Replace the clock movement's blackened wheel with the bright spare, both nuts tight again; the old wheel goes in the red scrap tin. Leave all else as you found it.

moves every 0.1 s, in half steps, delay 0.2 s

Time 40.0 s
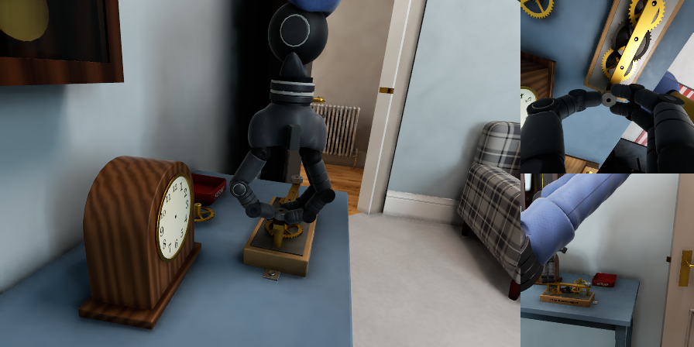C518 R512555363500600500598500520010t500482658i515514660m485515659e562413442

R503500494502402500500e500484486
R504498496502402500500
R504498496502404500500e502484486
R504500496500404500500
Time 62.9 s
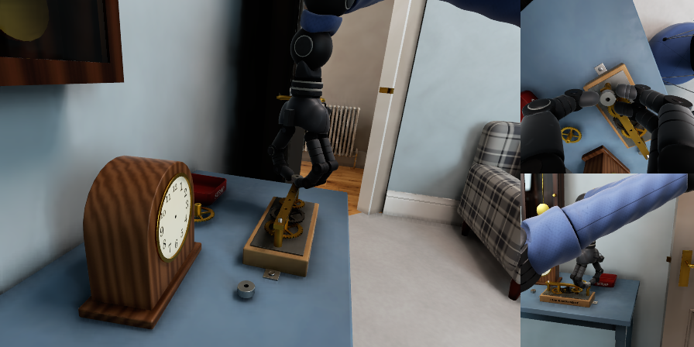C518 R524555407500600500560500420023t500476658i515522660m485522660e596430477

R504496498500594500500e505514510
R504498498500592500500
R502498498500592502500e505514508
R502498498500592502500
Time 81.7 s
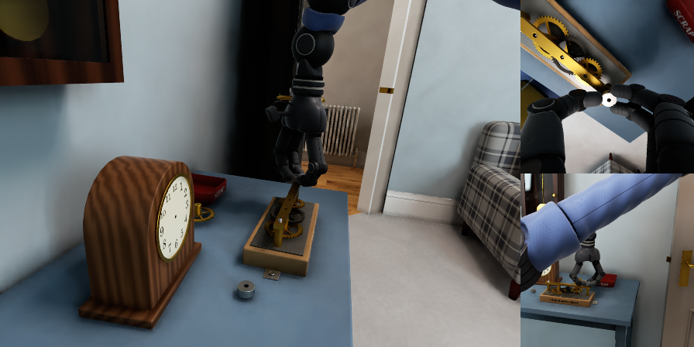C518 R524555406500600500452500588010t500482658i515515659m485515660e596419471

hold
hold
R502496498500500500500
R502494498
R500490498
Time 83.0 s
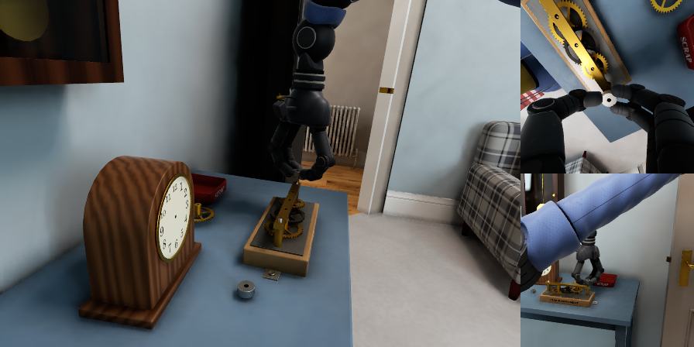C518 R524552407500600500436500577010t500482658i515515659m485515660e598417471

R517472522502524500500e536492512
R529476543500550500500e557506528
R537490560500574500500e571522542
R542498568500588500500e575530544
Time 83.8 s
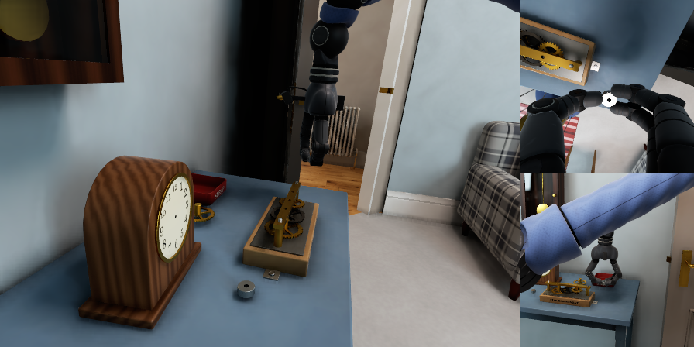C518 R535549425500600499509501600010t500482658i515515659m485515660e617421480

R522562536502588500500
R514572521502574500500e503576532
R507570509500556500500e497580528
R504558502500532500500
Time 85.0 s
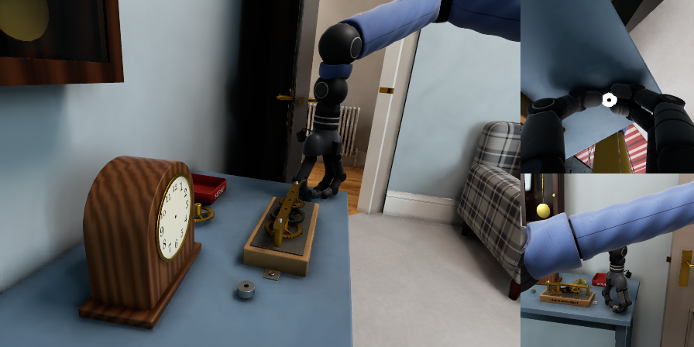C518 R542575436500600500581500558010t500482658i515515660m485516660e623444491

Rt500501499i500499499m500499499
Rt500499500i500501500m500501500
Rt500498500i500502500m500502500
Rt500497500i500504500m500503500
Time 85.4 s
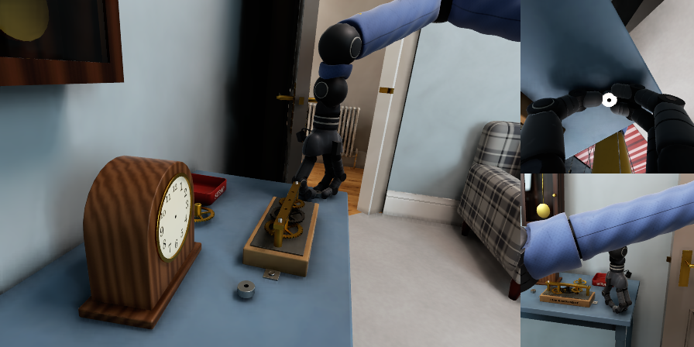C518 R542575436500600500581500558011t500482658i515515660m485516660e623444491

Rt500496500i500505500m500504500
Rt500493500i500509500m500508500
Rt500495500i500507500m500506500
Ri500504500
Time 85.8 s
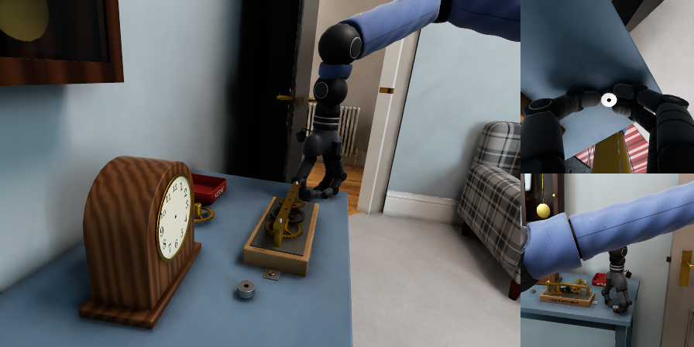C518 R542575436500600500581500558019t500478658i515519660m485520660e623444491

Rt500499501
R502494498t500502501i500498500m500498500
R502474498m500498500
R500452496500502500500
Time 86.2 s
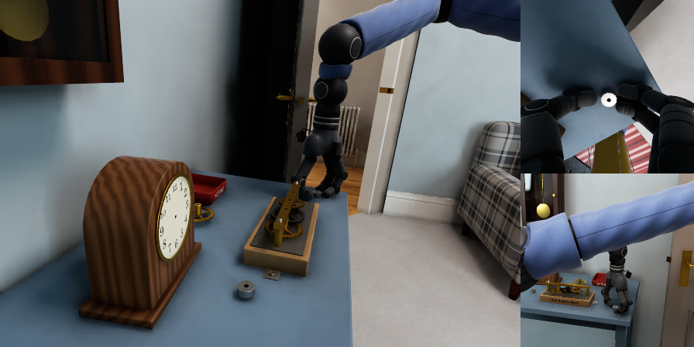C518 R542575436500600500581500558029t500474658i515525660m485525660e623444491

R497428488500512500500e515466492
R494412479500522500500e508454485
R483412460502532500500
R473426441500538500500
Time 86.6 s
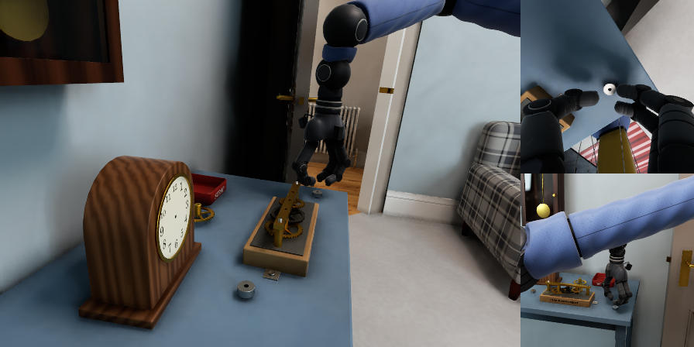C518 R541563435500600500585500553024t500476659i515523660m485523660e626440490

R465450423500540500500
R462468412500542498500e424468466
R459484406500542498500e413474461
R457494404498540500500e413484461
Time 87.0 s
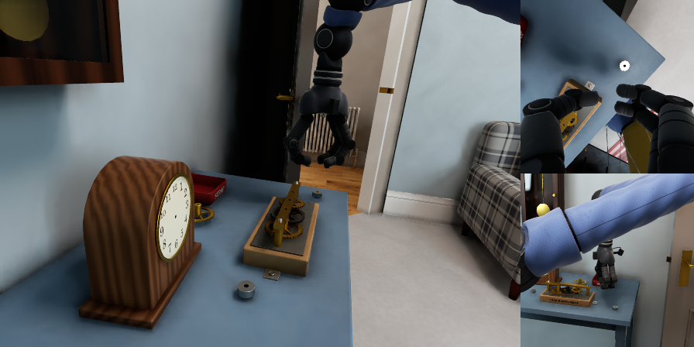C518 R535549422500600501596500527024t500476659i515523660m485523660e619430485

R459498406498540502500e417494463
R459498406498540502500e417496459
R460498408498538500500e419498457
R463500416498534500500e425500458
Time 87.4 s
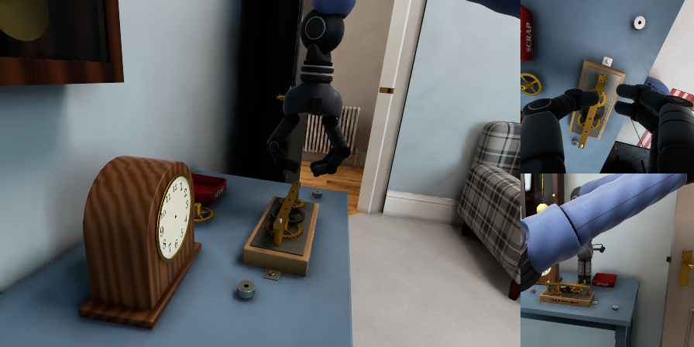C518 R526548401500600501600500496024t500476659i515523660m485523660e598424475

R475510438500522500500
R486518463500510502500
R494512483498504502500
R499502494
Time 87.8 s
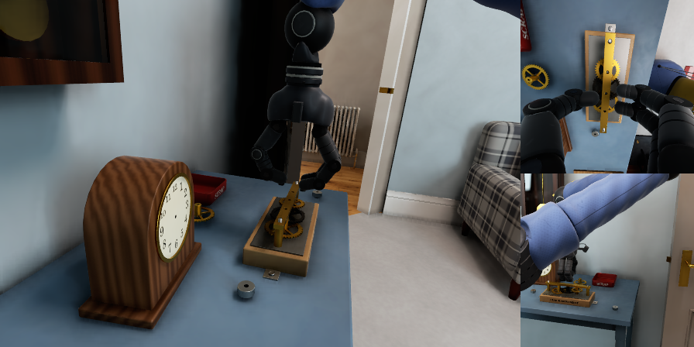C518 R519550386501600501597500475024t500476659i515523660m485523660e581423465

hold
hold
R502510498
R502522498t500503500i500496500m500496500
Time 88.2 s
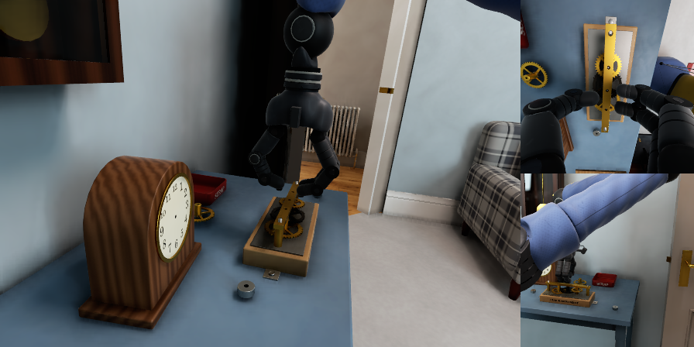C518 R518551385500600500597500474024t500476659i515523660m485523660e579424464

R502524500t500504500i500495500m500495500
R502516498
R502508498t500500499i500499499m500499499
Rt500502498i500498499m500498499
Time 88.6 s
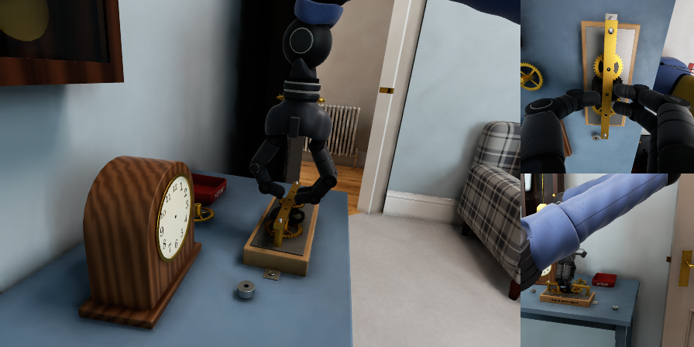C518 R518556385500600500597500474018t500479659i515519660m485519660e578427465

Rt500499500i500499500m500499500
Rt500501500i500498500m500498500
Rt500504501i500496501m500496501
Ri500496500
Rt500505500i500495500m500496500
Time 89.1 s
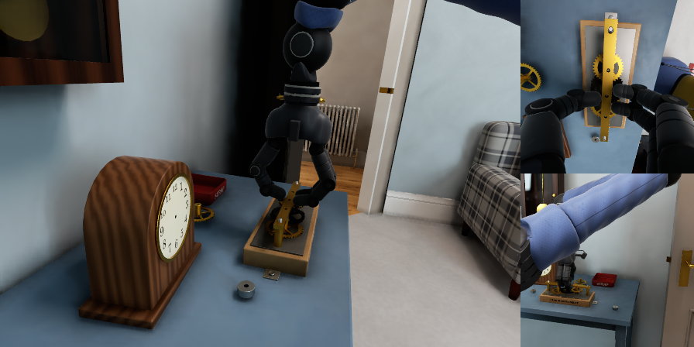C518 R518557385500600500597500474015t500480658i515517660m485517659e577428465

Rt500504500i500495500m500495500
Rt500500499i500499499m500499499
Rt500503497i500498498m500498498
Rt500505496i500496497m500496497
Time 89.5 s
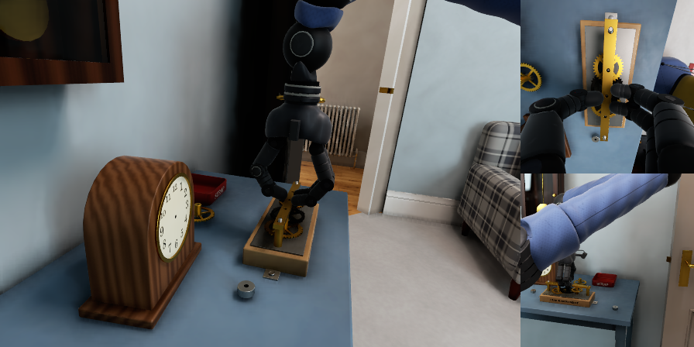C518 R518556385500600500597500474009t500483660i515514661m485514661e577428465

hold
Rt500506497
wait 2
R502490496
R502480496
R500472498
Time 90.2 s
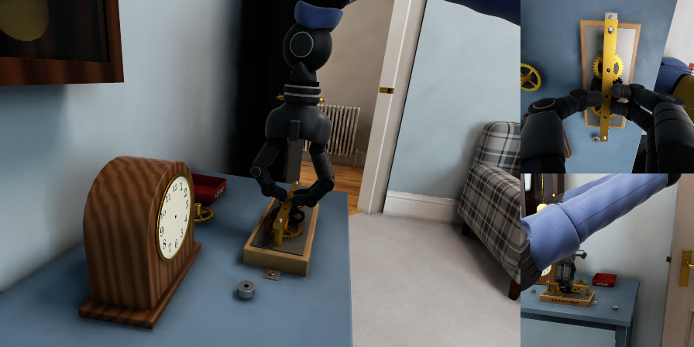C518 R518557385500600500597500474009t500483659i515514660m485514660e577428465

R500470498e514482498
R502478498
hold
hold
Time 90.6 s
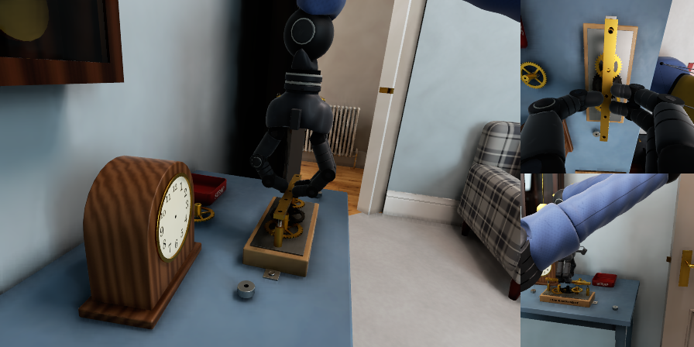C518 R518552385500600500597500474009t500483659i515514660m485514660e579425465

hold
hold
R500484516500492500500
R496476541500482500500
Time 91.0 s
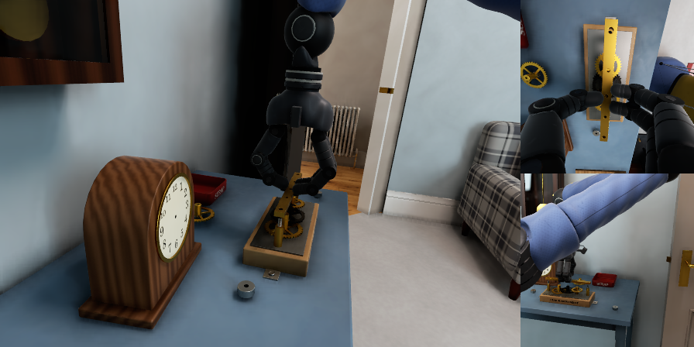C518 R518551385500600500597500474009t500483659i515514660m485514660e580424464

R494480571500464500500
R492492593500444500500e558504536
R491496604500434500500e560504536
R491496604502434500500e556506532
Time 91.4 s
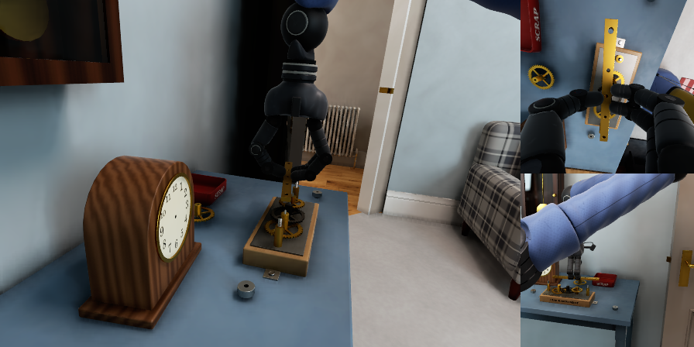C518 R517548396500600500600500495009t500483659i515514660m485514660e586424469

R489498602502434500500e549508529
R489502602502432500500e545508525
R491518598502432502500e537514522
R492540591502432502500e522524520
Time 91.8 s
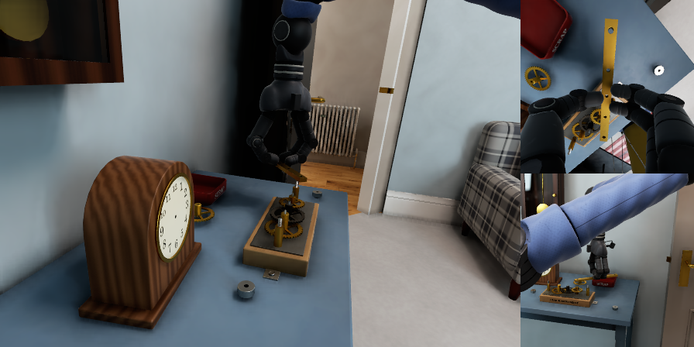C518 R515549420501600499590500544009t500483659i515514660m485514660e599425476

R494564571502436500500e504534518
R497584545502444500500e485544514
R498580518502466502500e484554516
R500560504502488502500e490564521
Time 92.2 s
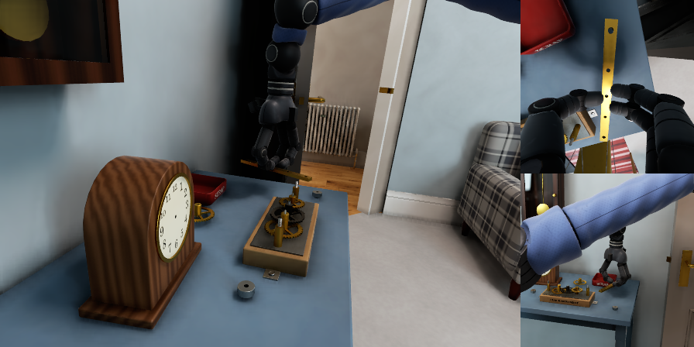C518 R513560438501600499558500581009t500483659i515514660m485514660e604429480

R502538498e494552517
R502522496
R500508496
hold
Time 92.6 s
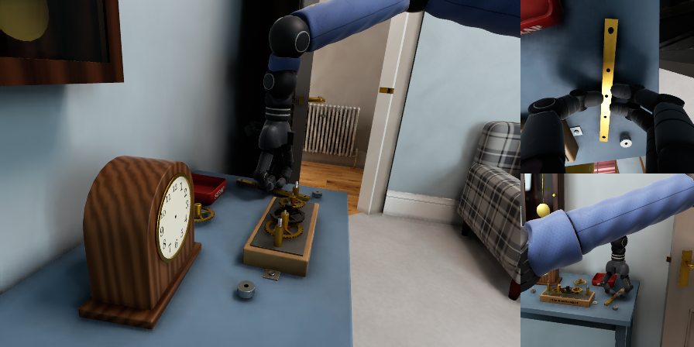C518 R513573440501600500550500587009t500483659i515514660m485514660e601440483

hold
R502498498t500505497m500496499
Rt500502499i500498499m500498499
Rt500499500i500501500m500501500
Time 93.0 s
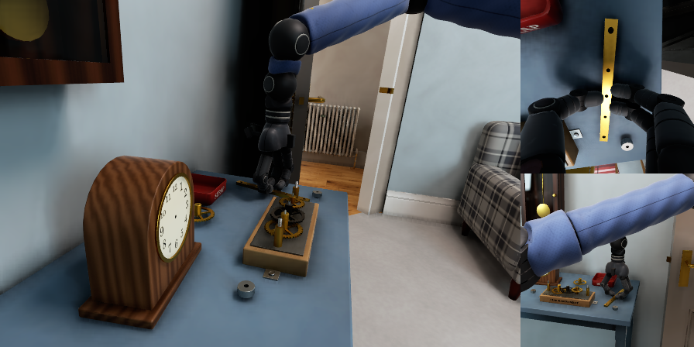C518 R513574440500600500550500587009t500483659i515514660m485514660e601441483

Rt500498500i500502500m500502500
Rt500496500i500504500m500504500
Rt500493500i500508500m500507500
Rt500495500
hold
Rm500502500
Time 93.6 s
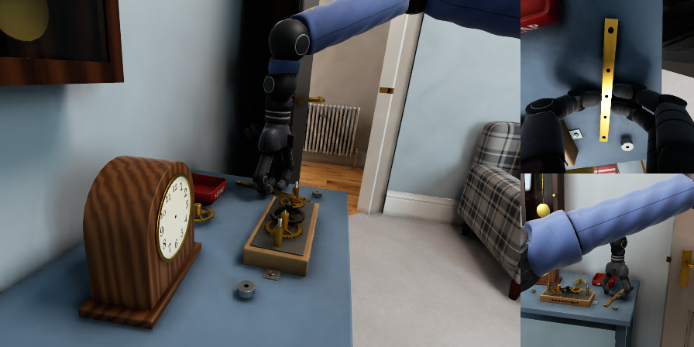C518 R513574440500600500550500587016t500479659i515518660m485518660e601441483

hold
Rt500499500i500501500m500502500
R500480496t500491500i500509500m500510500
R502456496500504500500t500487502i500513502m500514502
R503432490500522500500
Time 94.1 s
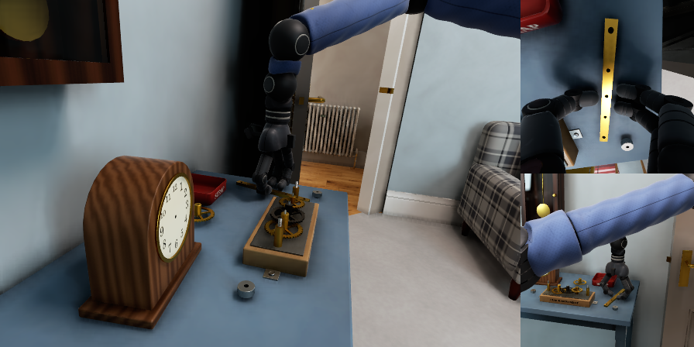C518 R513574440500600500550500587024t500476659i515523660m485522660e601441483

R504416479500544500500
R508414459500560500500e511466491
R511426438500566500500e498468486
R513446420500568500500i500501500e484478484
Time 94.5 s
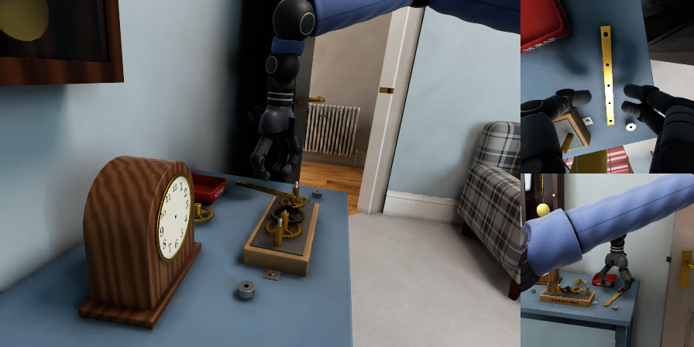C518 R513561438500600500564500577049t500464661i515535662m485535662e605436483

R514466408500570498500
R515484402500570498500
R515494402500568500500
R516498406498564500500e458500481
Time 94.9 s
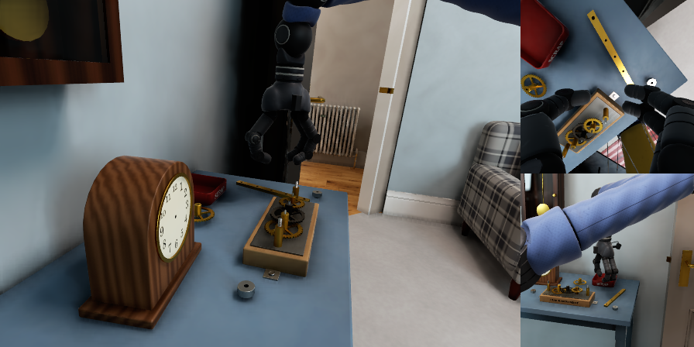C518 R516549422500600500594500535050t500463661i515536662m485536662e602430479

R516500408498562500500e455498477
R514508424498546500500
R509518451498524498500
R504514477498510498500
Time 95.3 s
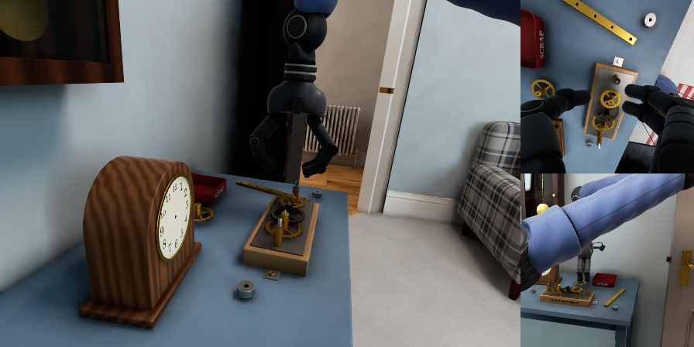C518 R519549401499600501599501486050t500463661i515536662m485536662e592428474

R503504492
hold
hold
R500514498
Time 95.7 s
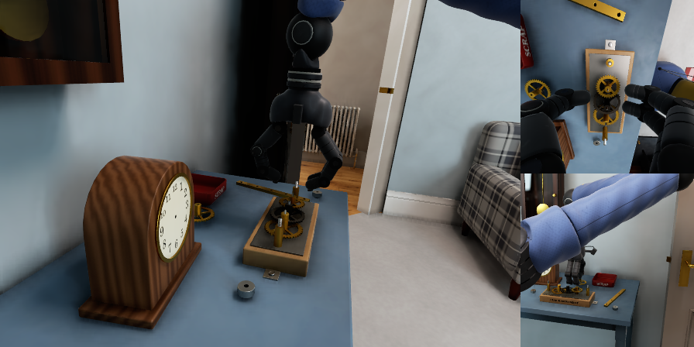C518 R520552395500600500597500475050t500463661i515536662m485536662e587430472

R502532498
R502540498
R500536498t500504498i500496498m500496498
R502528498t500502499i500498500m500499500e492516501
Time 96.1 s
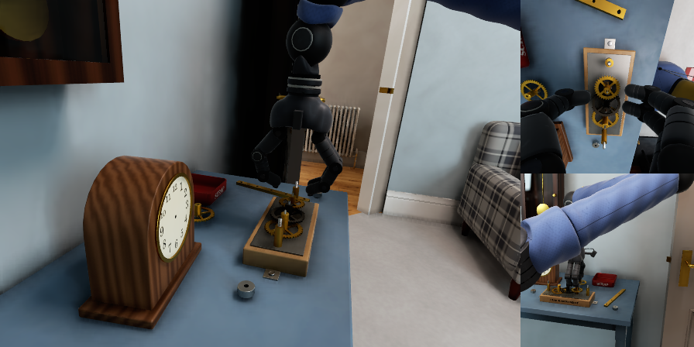C518 R521555395500600500597500475050t500463661i515536662m485536662e586433473

R502518498t500503498i500497498m500497498
Rt500500499i500501500m500501500
Rt500502499i500499499m500499499
Rt500501500i500496500m500496500
